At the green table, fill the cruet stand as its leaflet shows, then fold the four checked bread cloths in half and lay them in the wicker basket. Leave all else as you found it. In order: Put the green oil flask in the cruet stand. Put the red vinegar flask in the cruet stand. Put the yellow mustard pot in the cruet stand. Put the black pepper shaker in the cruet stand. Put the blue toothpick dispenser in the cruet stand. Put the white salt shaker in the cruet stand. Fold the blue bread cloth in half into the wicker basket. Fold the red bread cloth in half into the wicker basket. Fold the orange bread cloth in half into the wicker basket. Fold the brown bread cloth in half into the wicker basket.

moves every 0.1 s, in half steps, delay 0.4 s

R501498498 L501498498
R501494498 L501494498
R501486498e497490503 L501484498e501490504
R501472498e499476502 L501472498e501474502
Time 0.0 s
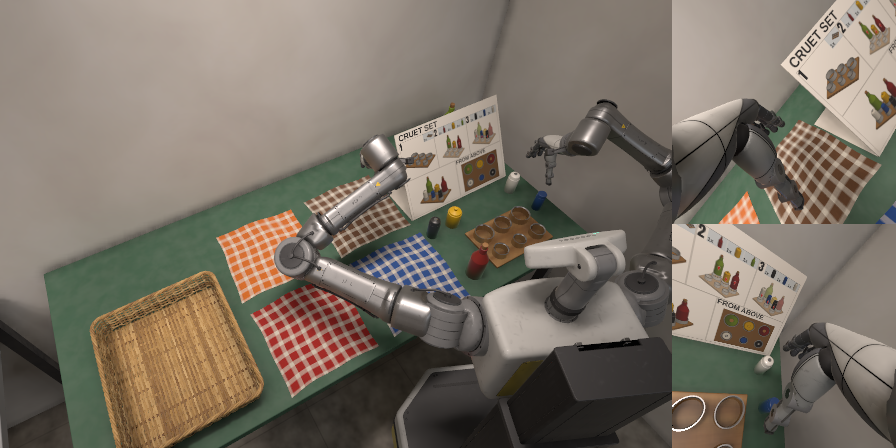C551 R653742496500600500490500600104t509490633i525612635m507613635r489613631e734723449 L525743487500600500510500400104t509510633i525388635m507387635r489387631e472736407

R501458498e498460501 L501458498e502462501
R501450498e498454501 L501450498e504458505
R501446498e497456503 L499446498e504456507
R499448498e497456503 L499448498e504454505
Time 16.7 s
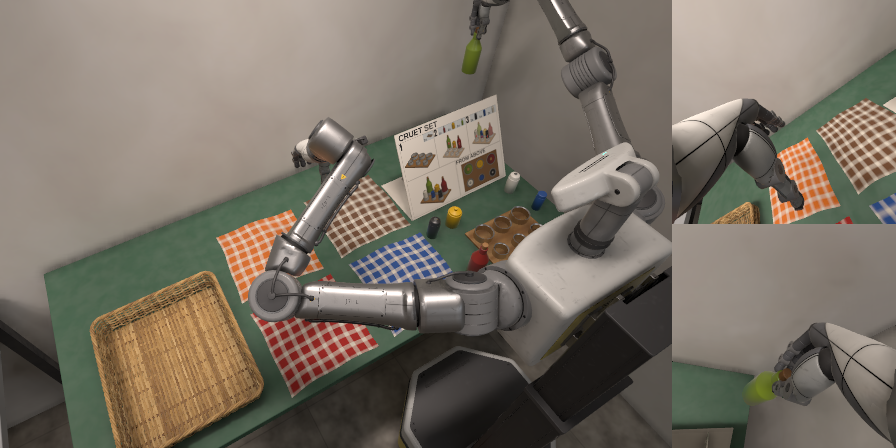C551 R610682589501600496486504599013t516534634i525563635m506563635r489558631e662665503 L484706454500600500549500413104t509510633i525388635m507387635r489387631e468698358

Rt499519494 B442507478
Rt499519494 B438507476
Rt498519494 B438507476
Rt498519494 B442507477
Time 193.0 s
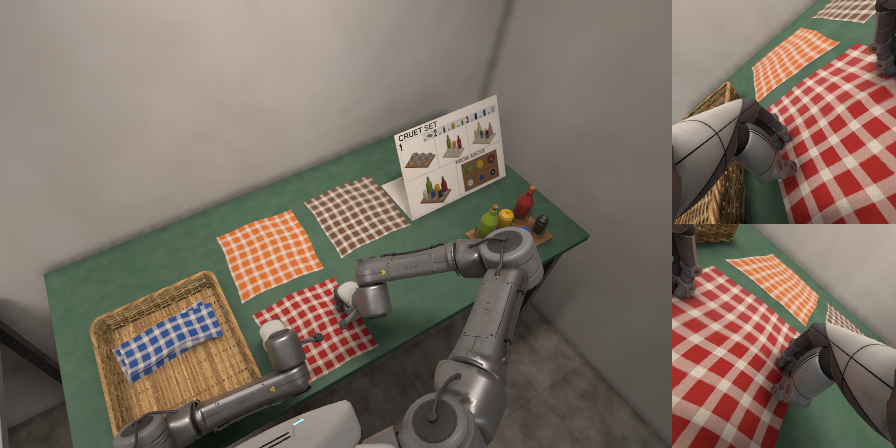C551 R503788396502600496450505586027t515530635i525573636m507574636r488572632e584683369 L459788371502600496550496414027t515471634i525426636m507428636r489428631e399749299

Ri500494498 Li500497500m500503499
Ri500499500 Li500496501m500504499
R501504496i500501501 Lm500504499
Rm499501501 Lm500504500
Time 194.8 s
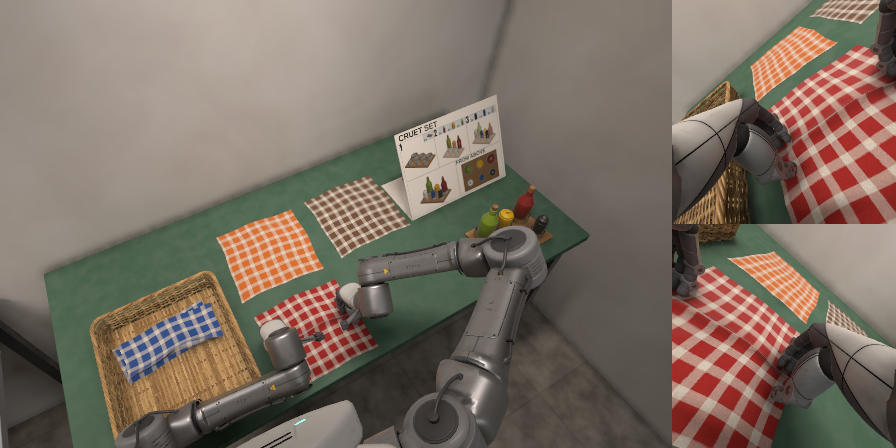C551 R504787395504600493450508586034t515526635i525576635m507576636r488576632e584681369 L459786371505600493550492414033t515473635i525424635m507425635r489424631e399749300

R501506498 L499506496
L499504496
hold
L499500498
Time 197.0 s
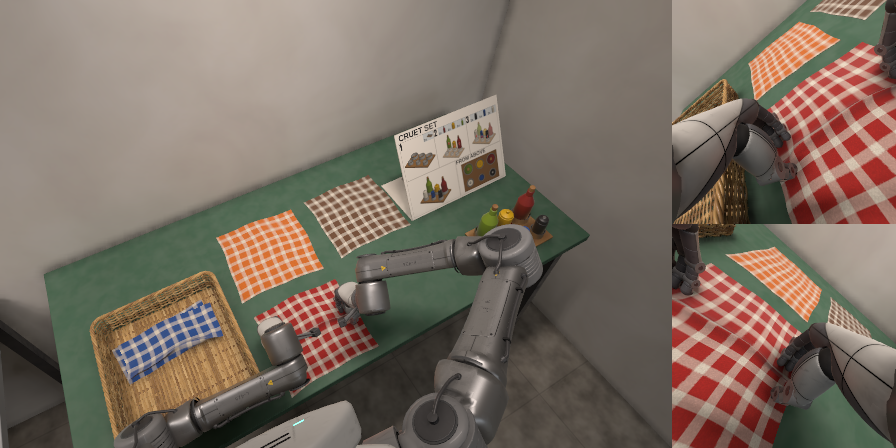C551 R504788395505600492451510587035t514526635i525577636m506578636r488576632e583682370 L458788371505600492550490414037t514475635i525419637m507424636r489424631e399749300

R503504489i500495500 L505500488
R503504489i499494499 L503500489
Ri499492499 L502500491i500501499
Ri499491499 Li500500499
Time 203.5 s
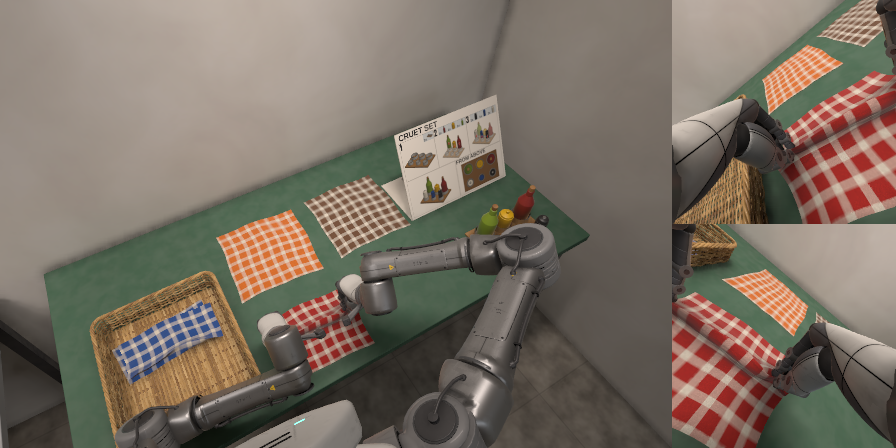C551 R504775395500600501450499586000t517541635i526553635m507554636r488551631e589677366 L459775370500600501550501413000t518456634i525442636m506441635r489447631e399747302

Rt502520493 Lt501485494
Rt502520493 Lt501485494
R499494498t502520493 L498494499t501485494
R498482499t502520493 L498484499t501485494
R496468501t502520493 L498470499t501485494e495482520
R496454501502500501500t502520493 L498454501501500502500t501485494e488464532
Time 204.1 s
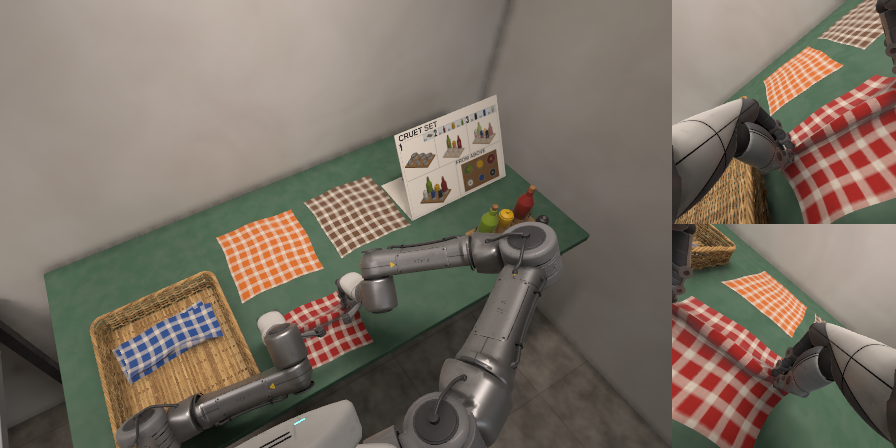C551 R504774395500600501450499586000t517541635i526553636m507554636r488551631e590675366 L459773370499600501550501413000t518456634i525443636m506441636r489448631e399747303

R494444502t502520493 L495442504t501485494e488456539
R495434504t502520493 L495434505502500501500t501485494e495460535
R493428504501500502500t502520493 L497430505t501485494e487446541
R493426504502500501500t502520493 L497426505t501485494e470410556
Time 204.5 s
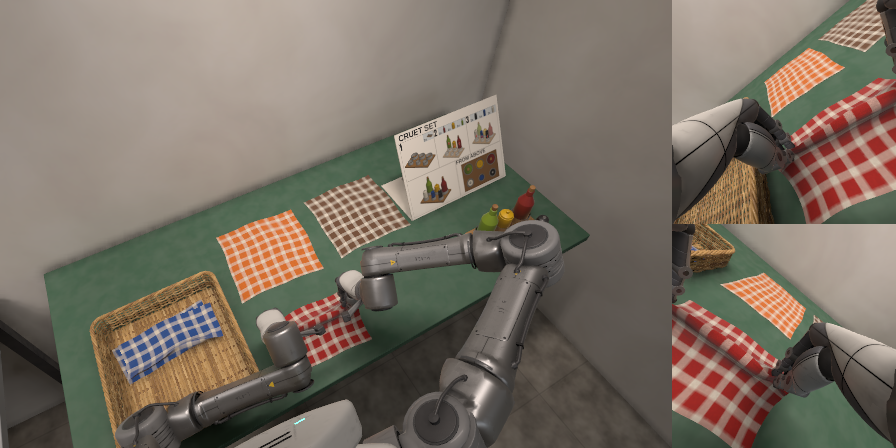C551 R504769396500600501450499586000t517541635i526553636m507554636r488551631e591672365 L459769371499600501550502413000t518456634i525443636m506441636r489448631e398743306

R493428504t502520493 L495426504t501485494e461388561
R493428506t502520493 L493428504501500502500t501485494e467390553
R491428505502500501500t502520493 L491428505t501485494e474402541
R487428504t502520493 L485428504502500499500t501485494e477414527
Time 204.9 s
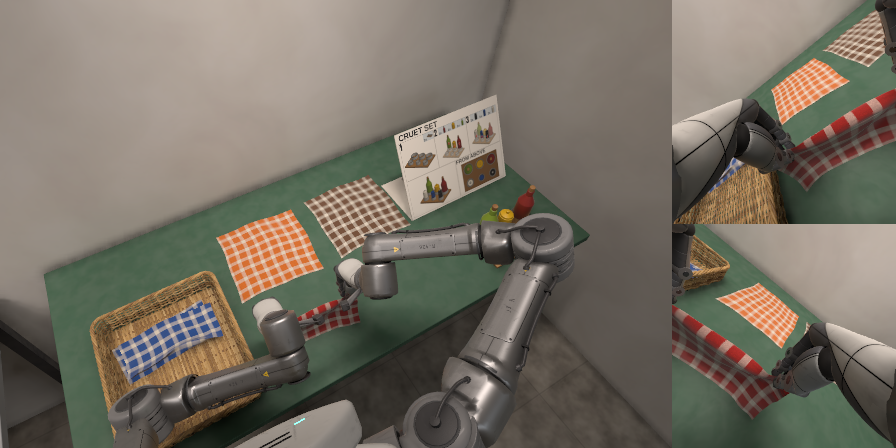C551 R502755397498600502450497586000t517542635i526554636m507554636r488551631e593663363 L458756372498600503550503413000t518456634i525443636m506441636r489448631e394730315

R473436501t502520493 L473434501502500499500t501485494e466422514
R456446500501500502500t502520493 L456446500t501485494e453418503
R441460498t502520493 L442460500500500500500t501485494e437414491
R432474496t502520493 L433476498t501485494e432416480
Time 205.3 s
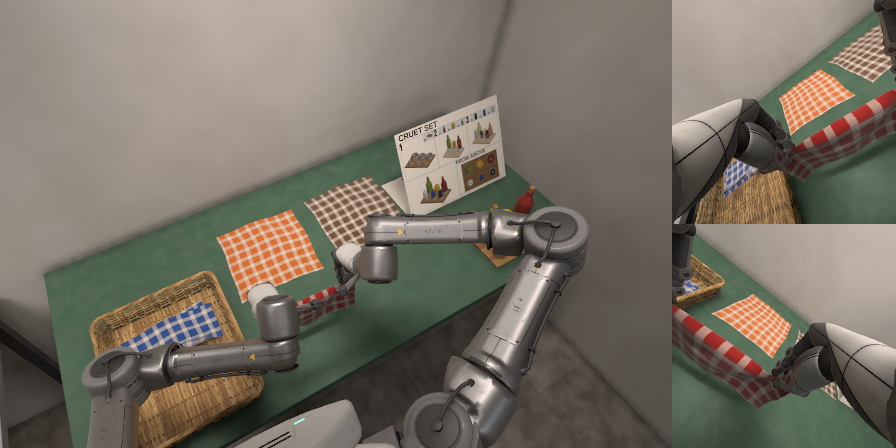C551 R501741399498600504450495586000t517542635i526554636m507554636r488551631e594656360 L457741374497600503550504413000t518456634i525443636m506441636r489448631e388710324

R428486495t502520493 L430486495t501485494e434424471
R427492493t502520493 L429490493t501485494e434426465
R429494493t502520492e429502537 L427492493t501485494e439450459
R429494493t502520492 L427492493t501485494e443478454
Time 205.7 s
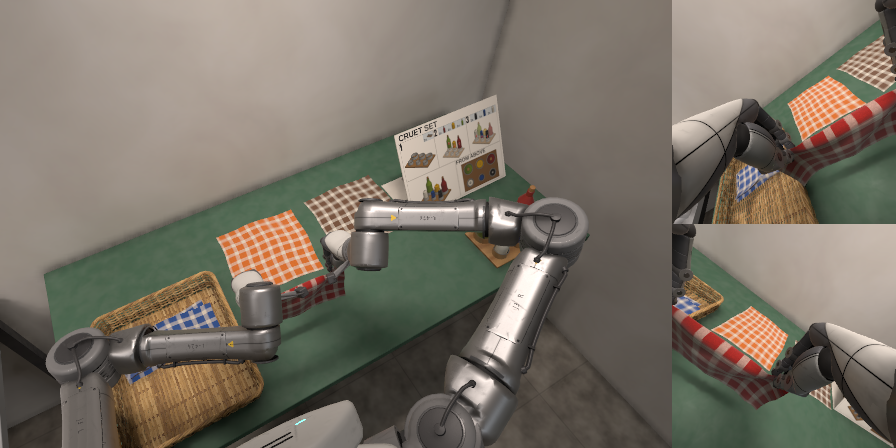C551 R493731399497600504450495586000t517542635i526554636m507554636r488551631e589654363 L449731374497600504550505414000t518456634i525443636m506441636r489448631e379696323

R427492493t502520493 L427494493t501485494e444490449
R427494493t502520493m499493497 L427496493t501485494
R427492493t502520493 L427494493t501485494
R429492493t502520493 L429494493t501485494
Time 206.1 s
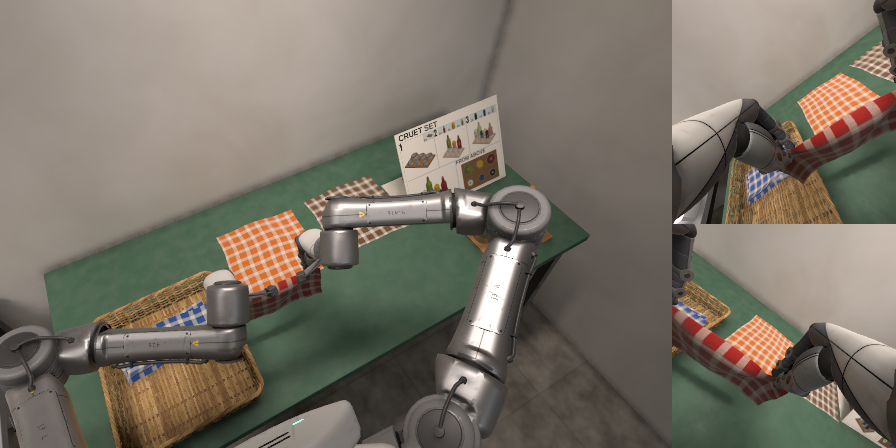C551 R478730398497600504450495586000t517542635i526554636m507554636r488551631e576654371 L434729373497600504550505414000t518456634i525443636m506441636r489448631e365682316

R429494493t502520492 L430494495t501485494
R430494495t502520492 L430494495t501485494
R430496495t502520492 L429494493t501485494
R430496495t502520493 L429494493t501485494
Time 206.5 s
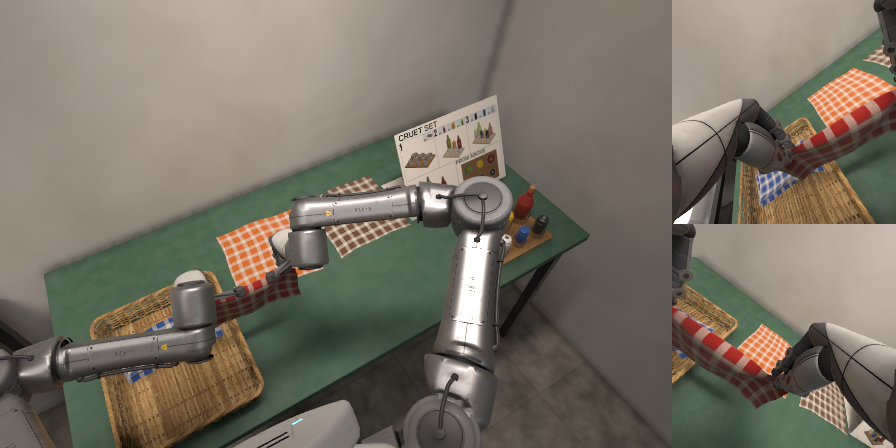C551 R461728397497600504450495586000t517542635i526554636m506554636r488551631e558654377 L417728372497600504550505413000t518456634i525443636m506441636r489448631e352680302

R432496494t502520493 L430496495t501485494
R432496494t502520493 L431498497t501485494
R432500494t502520492 L432500494t501485494
R430502495t502520492 L432500494t501485494
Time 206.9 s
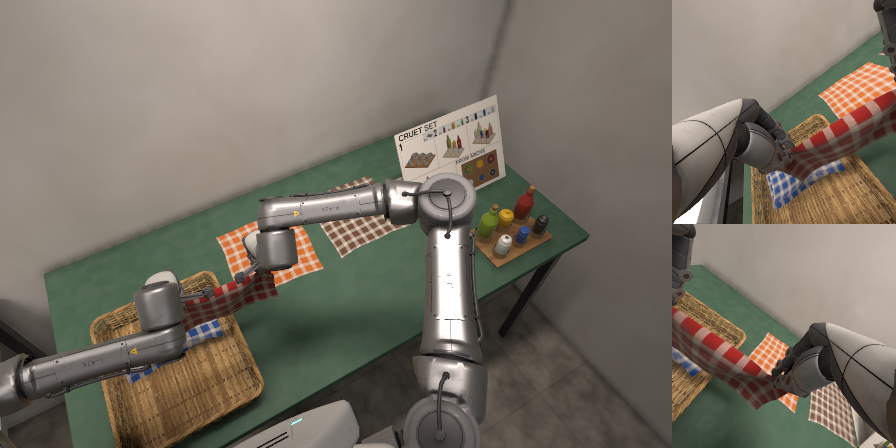C551 R446728396497600504450495586000t517541635i526553636m506554636r488551631e543655380 L402727371497600504550505413000t518456634i525443636m506441636r489448631e344678290

R430502495t502520492 L432500494t501485494
R432500494t502520493 L432502494t501485494
R432502494t502520493 L432502494t501485494
R432502496t502520493 L432504496t501485494
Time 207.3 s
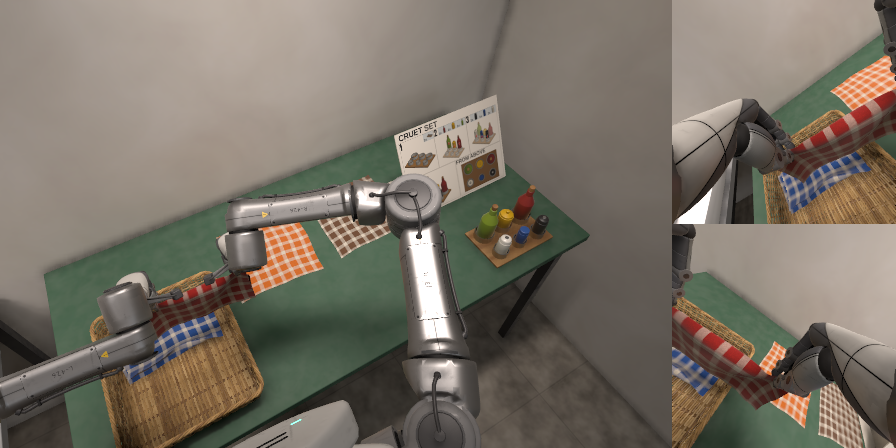C551 R431728396497600504450495586000t517541635i526553636m506554636r488551631e528657380 L387728370497600504550505413000t518456634i525443636m506441636r489448631e339677279

R435506498t502520493 L433506498t501485494
R437512503t502520492 L435512504t501485494
R439522511t502520492 L441520511t501485494e496502487
R448532521t502520492 L448530521t501485494
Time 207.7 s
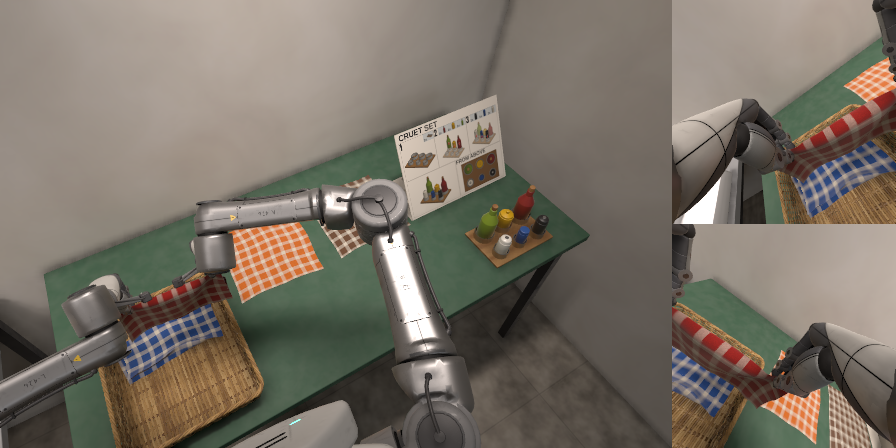C551 R415728395498600504450495586000t517541635i526553636m506554636r488551631e513659378 L371728369497600504550505413000t518456634i525443636m506441636r489448631e335676269

R458538527t502520493 L456538527t501485494
R469542532t502520493 L469544532t501485494
R478542533502500501500t502520493 L478540533t501485494
R486540531t502520493 L485536529t501485494
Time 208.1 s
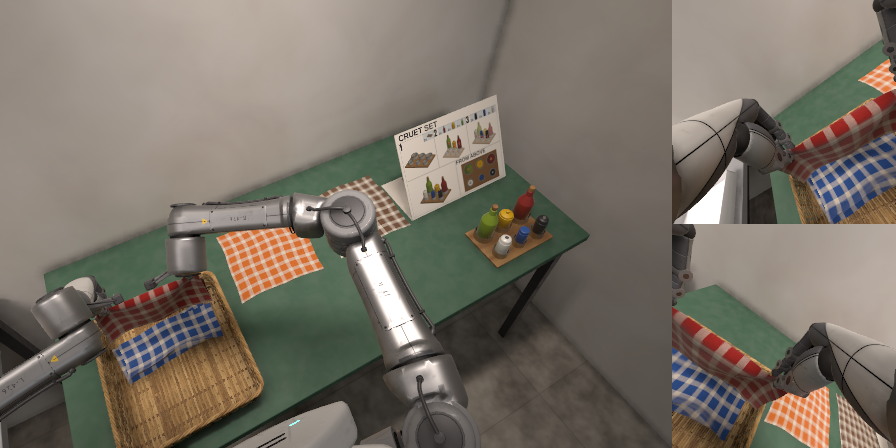C551 R401732396498600504450496586000t517541635i526553636m506554636r488551631e500664374 L357732371498600504550505413000t518456634i525443636m506441636r489448631e334676265

R491534527t502520492 L488532524t501485494
R493526521t502520492 L491526519t501485494
R494520516t502520492 L494520516t501485494
R495514512t502520493 L497514511t501485494
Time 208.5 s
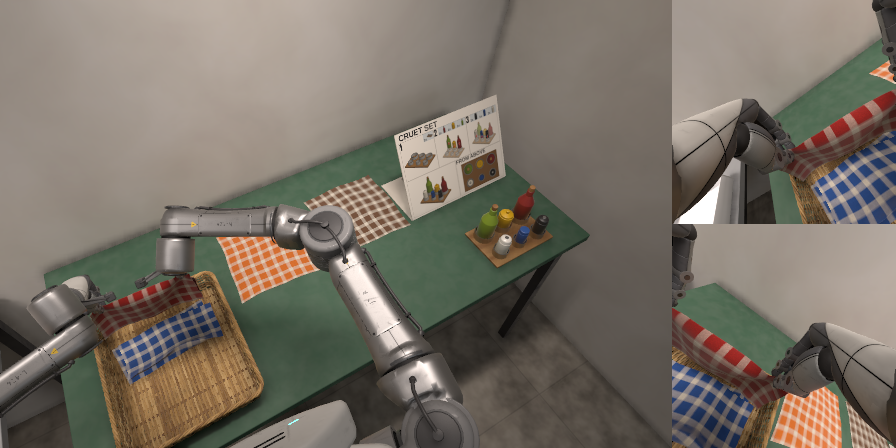C551 R394741403498600504450495586000t517541635i526553636m506554636r488551631e493672372 L350741378498600504550504413000t518456634i525443636m506441636r489448631e336682269

R500510508t502520493 L498508507t501485494
Rt502520493 Lt501485494
Rt502520493 Lt501485494
Rt502520493 L504498499t501485494
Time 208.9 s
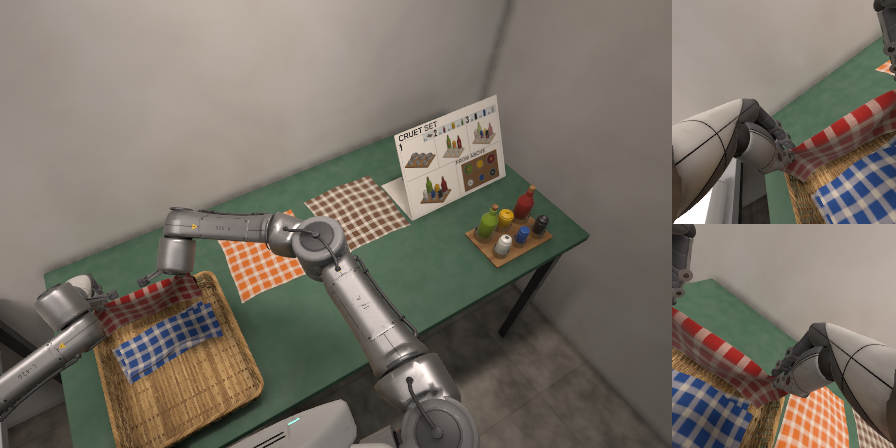C551 R392747407498600504450495586000t517541635i526553635m506553636r488551631e490676370 L348747382498600504550505413000t518456634i525443636m506441636r489448631e337686272

Rt502520492 Lt501485494
Rt502520492 Lt501485494
Rt502520492 Lt501485494
R506498498t502520493 L504496499t501485494
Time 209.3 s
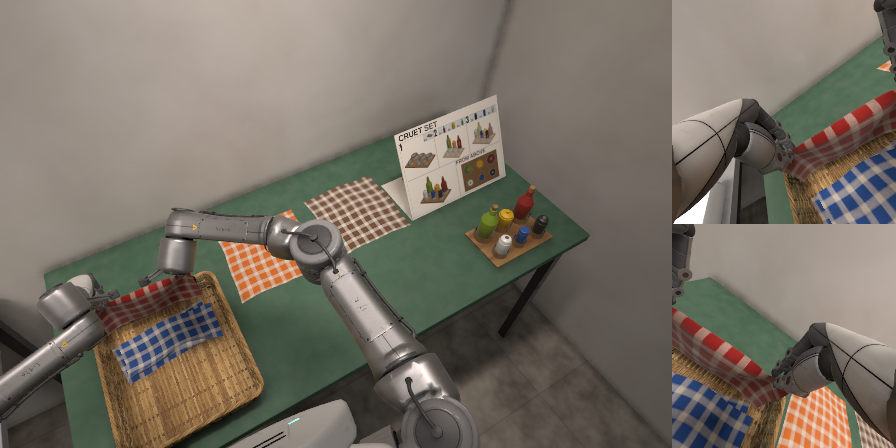C551 R392748408497600505450495586000t517541635i526553636m506554636r488551631e490677370 L347748383497600504550505413000t518456634i525443636m506441636r489448631e337686272

Rt502520493 L506496498t501485494
Rt502520493 Lt501485494
Rt502520493 Lt501485494
Rt502520492 Lt501485494
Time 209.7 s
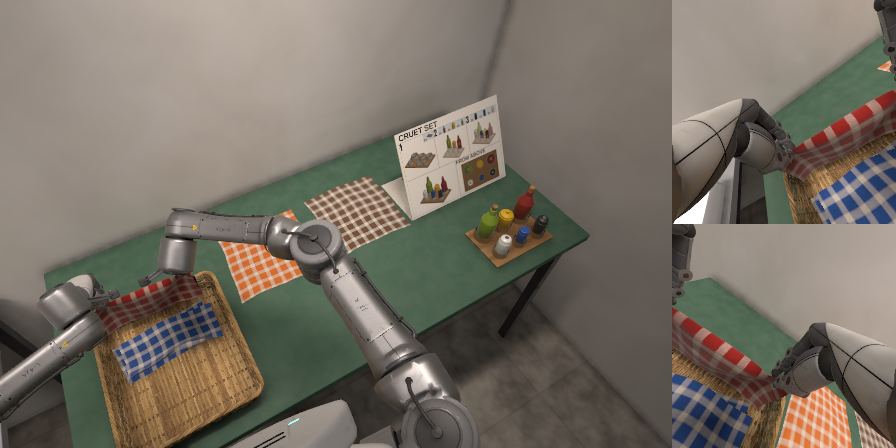C551 R392748408497600505450495586000t517541635i526553635m506553636r488551631e491677370 L347748383497600504550505414000t518456634i525443635m506441636r489448631e337686273

Rt502520492 Lt501485494
Rt502520492 Lt501485494
Rt502520493 Lt501485494
R503500497t502520493 L504500499t501485494
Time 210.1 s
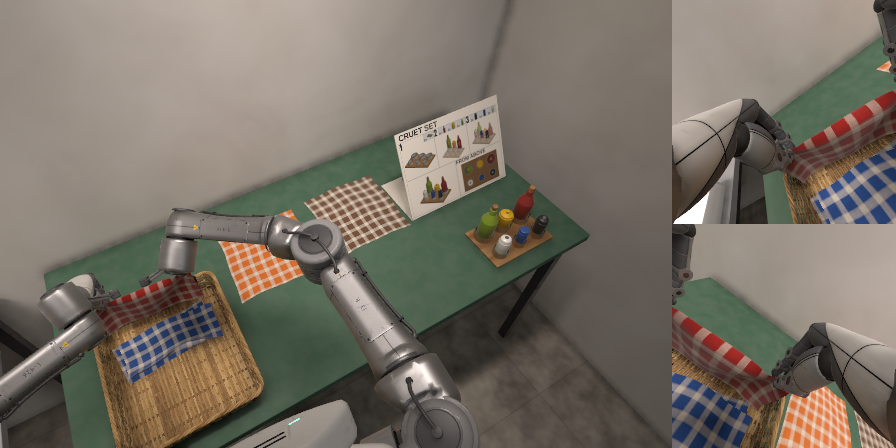C551 R392748408497600505450495586000t517541635i526553636m506554636r488551631e491677370 L348748383497600504550505414000t518456634i525443635m506441636r489448631e337686273

R505508496t502520493 L505508496t501485494
R507516494t502520493 L507518494t501485494
R508524492t502520493 L506524492502500501500t501485494
R507526490502502501500t502520492 L507526490t501485494e501518498
R508526485t502520492 L511528487502500501500t501485494e501516496
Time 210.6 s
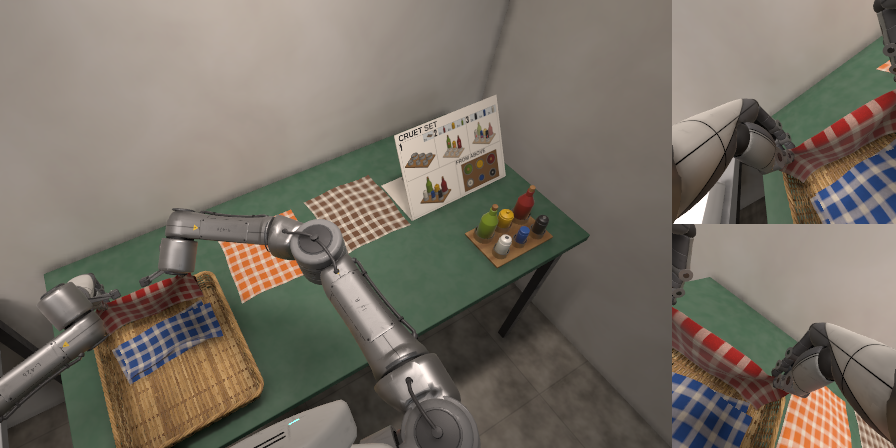C551 R392749408497600505450495586000t517541635i526553636m506554636r488551631e491677370 L348749383497600504550505414000t518456634i525443635m506441636r489448631e337687273

R512526482502500501500t502520492 L512526484502500501500t501485494e501516496
R514524482503500503500t502520493 L514522482505500503500t501485494
R515522479503500503500t502520493 L513520480505500503500t501485494
R516518477505500503500t502520493 L514520477505500503500t501485494
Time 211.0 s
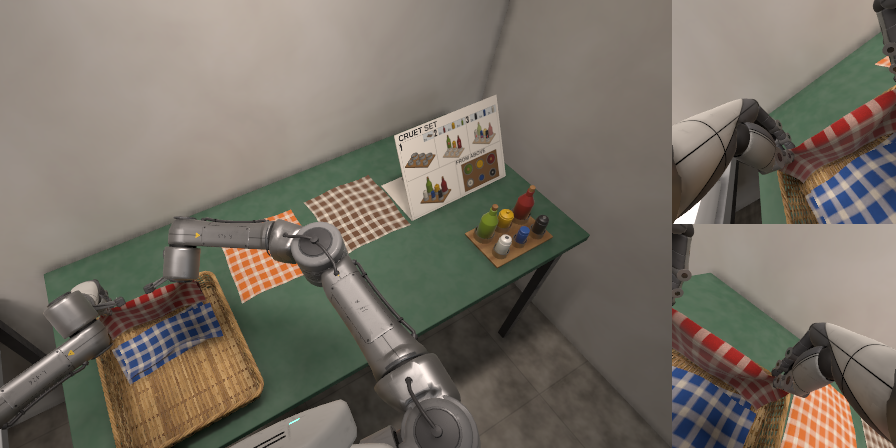C551 R393755406497600506451493587000t517541635i526553635m506553636r488551631e491680370 L349755381497600506550506414000t518456634i525443635m506441636r489448631e337690271

R516518475505500503500t502520493 L516518475505500503500t501485494
R515516473505500503500t502520492 L516516475505500503500t501485494
R516518475504500501500t502520492 L516518475t501485494
R516518475504500501500t502520492 L516518475505500503500t501485494
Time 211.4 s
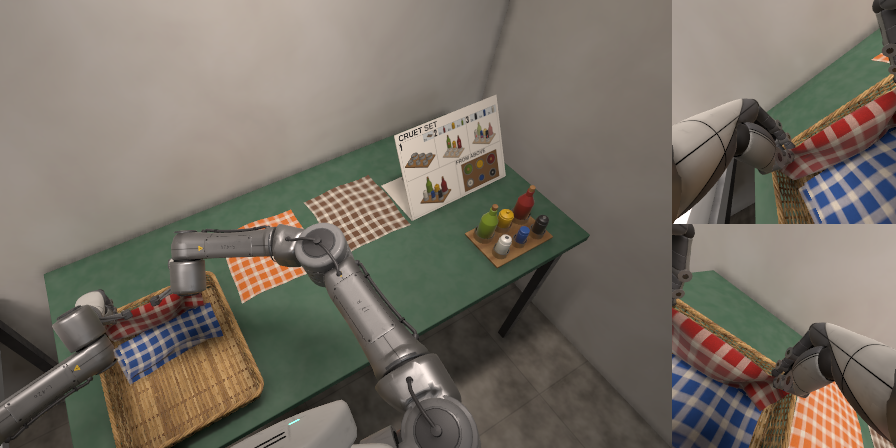C551 R395760402495600508451490586000t517541635i526553636m506554636r488551631e493681371 L352760377495599509550510414000t518456634i525443635m506441636r489448631e337694268

R516518475505500503500t502520493 L516518477505500503500t501484494
R516518475505500503500t502520493 L516518477505500503500t501484494
R516518477505500503500t502520493 L516518477505500503500t501485494
R516518477505500503500t502520493 L516520475505500503500t501485494
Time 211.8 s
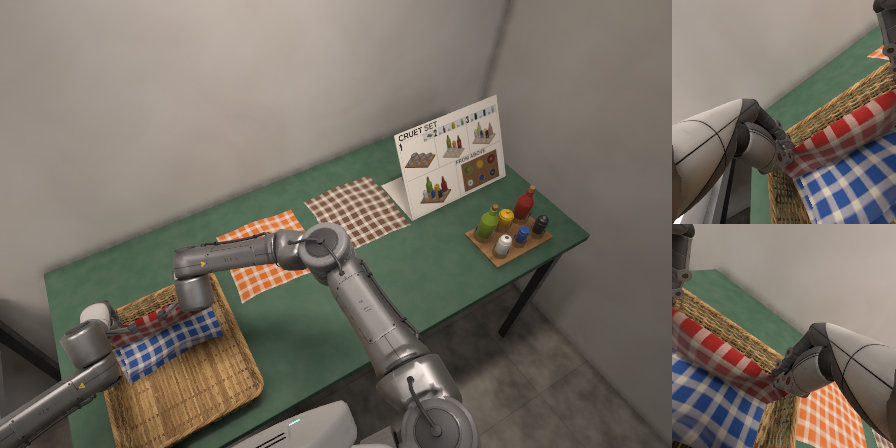C551 R398764398493599512451486586000t517541635i526553635m506553636r488551631e495682372 L354764372493599512549514414000t517456634i525443635m506441636r489448631e336697264

R516520475505500503500t502520492 L514520475505500503500t501485494
R516520475505500503500t502520492 L514520477505500503500t501484494e501514489
R514520477505500503500t502520492 L514520477505500503500t501484494e503518489
R515520479505500503500t502520493 L514520477505500503500t501485494e503518489
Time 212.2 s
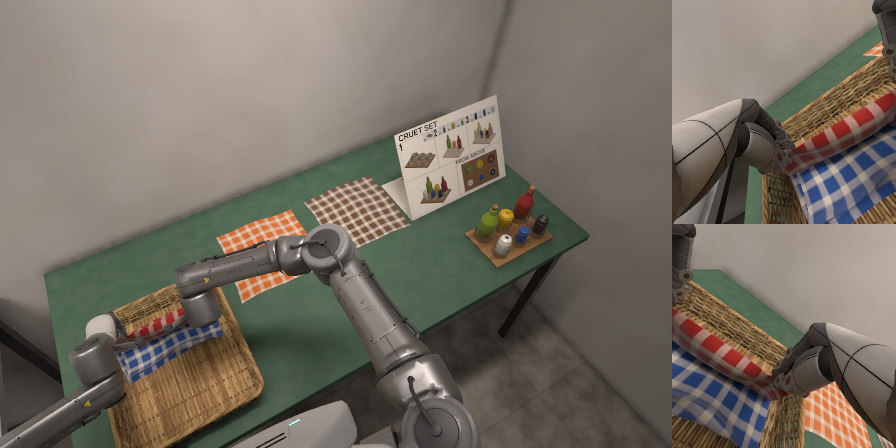C551 R401768393491598516451482585000t517541635i526553635m506553636r488551631e496683373 L357768368491598516549518415000t517456634i525443635m506441636r489448631e336702260

R512522478505500503500t502520493 L514522477505500503500t501485494e505522488
R512522478t502520493 L513522480t501485494
R513522480504500501500t502520493 L513524480502500501500t501485494
R513520480t502520492 L512522482503500503500t501485494
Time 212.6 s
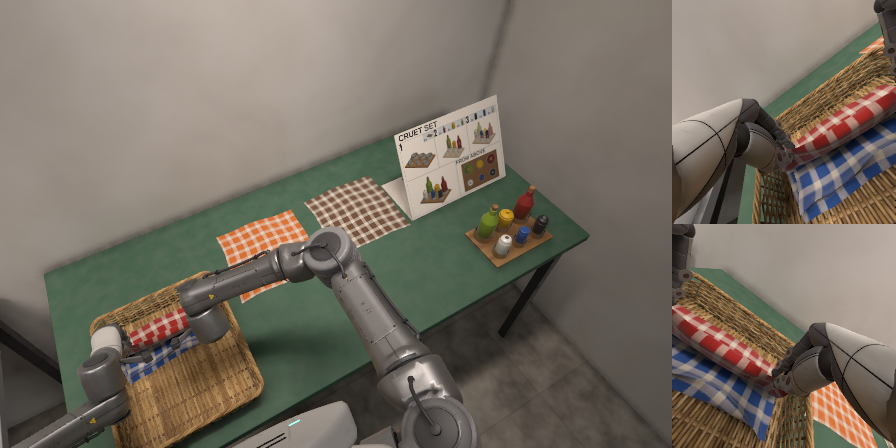C551 R403773388489597519452478585000t517541635i526553635m506553636r488551631e497686373 L360773363489597519549522416000t518456634i525443635m506441636r489448631e337705256

R512518482503500503500t502520492 L512518482503500503500t501485494
R508516485503500503500t502520492 L510514485502500501500t501485494
R509514489t502520493 L509512489t501485494
R508508492t502520493 L506510492502500501500t501485494
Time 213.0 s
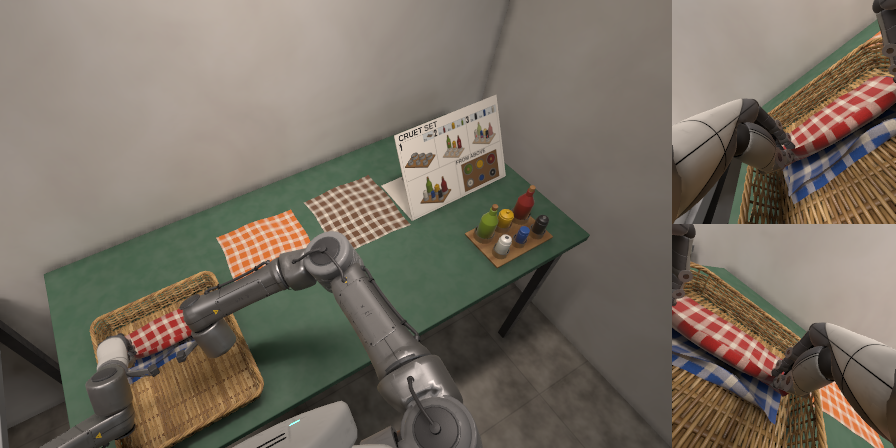C551 R406778384488597522452475584000t517541635i526553635m506553636r488551631e497690372 L362778359487597522548525416000t518456634i525443635m506442635r489448631e338710253

R505504495t502520493 L505506495t501485494
R503502495t502520493 Lt501485494
Rt502520493 Lt501485494
Rt502520492 Lt501485494
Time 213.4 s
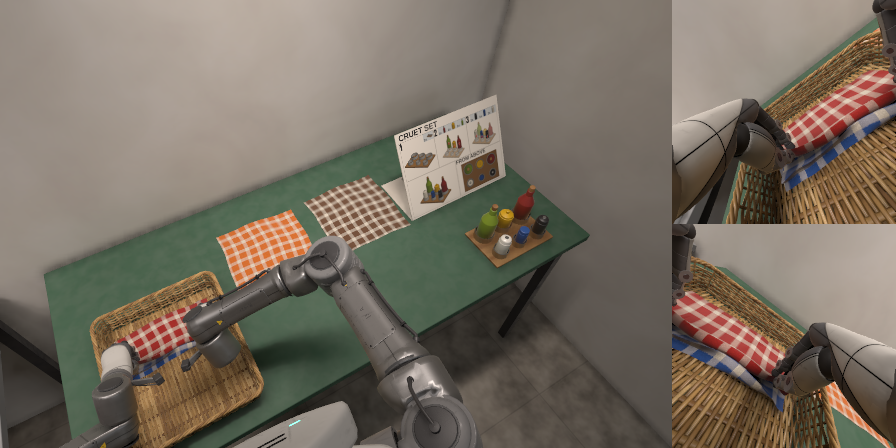C551 R407781382486596523452473584000t517541635i526553635m506553636r488551631e497692372 L363781357486596523548527417000t518456634i525443635m506442635r489448631e338713252

Rt502520492 Lt501485494
R503498497t502520492 L503498497t501485494
R507498494502500501500t502520493 L506498492t501485494
R508498492t502520493 L507496488t501485494
R509498489t502520493 L507496488t501485494
R509498489t502519493i496489496m500495497r500501500 L507498488t501486495
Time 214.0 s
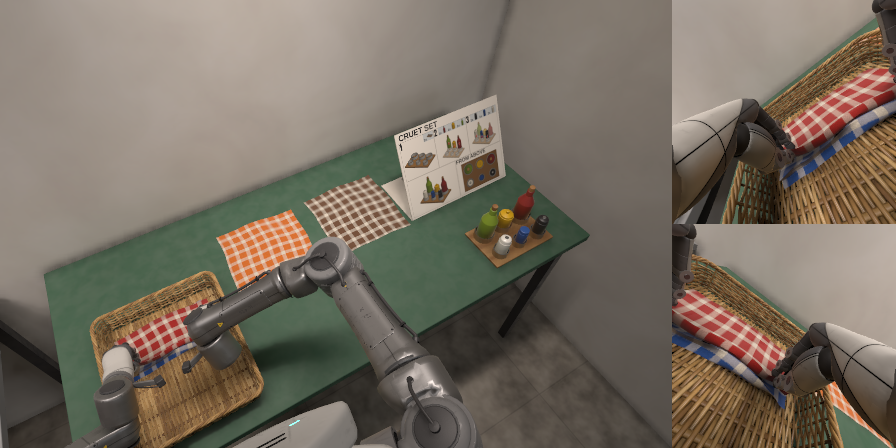C551 R407782382486596523452473584000t517541635i526553635m506553636r488551631e497692372 L363782357486596524548528417000t518456634i525443635m506442635r489448631e339713251

R506498492499500498500t501512496i498496498m500500498r500505500 L507498490499500498500t500493497i498504498m500501498r500496500
R505498495498500499500t501506498i498501499m500502499 L507498494497500497500t499500500i499499500m500499500r500492500
R505496495498500499500t500500499i500508500m500507499r500509500 L505496495t499508501i500493500m500493500r500492500
R505496495496500499500t501503499i500508501m500503500r500503500 L503496495498500499500t499505501i500496500m500497501r500493500
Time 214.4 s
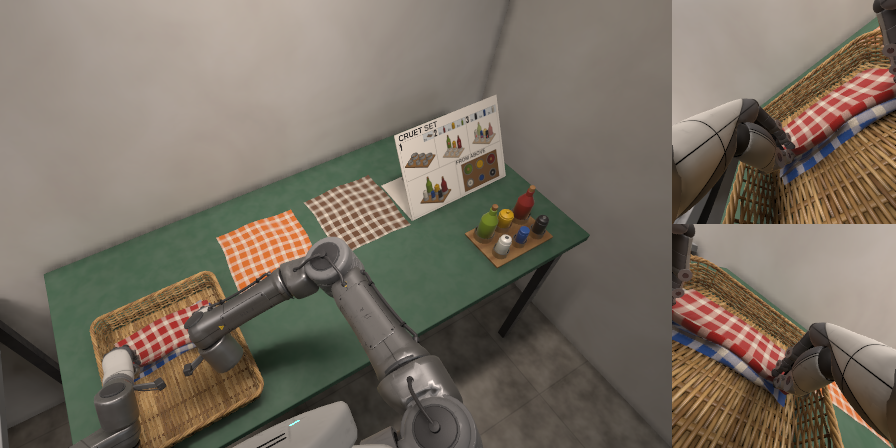C551 R408782380486596524452472583000t517541635i526553635m506553636r488551631e497693372 L364782355486596524548528417000t518456634i525443635m506442635r489448631e338713250

R505496495t500500499i500508499m500506501r500505500 L505496495496500499500t499508501i500494500m500494500r500493500
R505498495498500499500t500499500i500504499m500502500r500502500 L505496495t500502500i500498500m500499500r500496500
R505498495497500497500t499495500i500504499m500505500r500505500 L505498495498500499500t499504500i500496500m500496500r500495500
R504496493495500497500t499497500i500501500m500502500r500503500 L504498493497500497500t500501500i500499500m500499500r500498500
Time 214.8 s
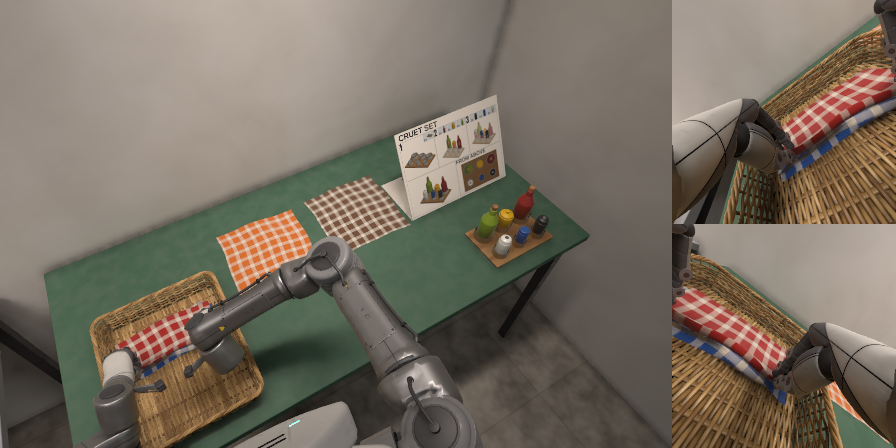C551 R409782379487597523452474584000t517541634i525556636m507557635r488558631e498692372 L365781354488597522549526416004t517459634i525439635m506438635r489441631e338712249

R507496490495500497500t499494500i500504500m500505500r500506500 L507496490495500497500t499504500i500496500m500496500r500495500
R511496487495500497500t499493500i500506500m500507500r500507500 L511496487495500497500t499507500i500493500m500493500r500493500
R512498484495500497500t498490500i500510500m500510500r500510500 L512496484495500497500t499509500i500491500m500491500r500491500e497490503
R510498483495500497500t499491500i500509500m500509500r500509500 L512496484493500498500r500494500e495488504
